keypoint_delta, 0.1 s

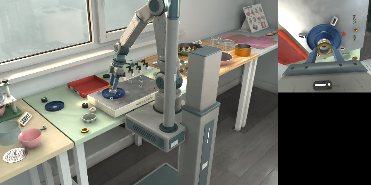R -165 679 1477, -27 96 -12, 40 0 -92, 52. Base. Camera 795, -1 44 90, 100 1 0

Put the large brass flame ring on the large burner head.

R500504500504499490494499512 B500500500
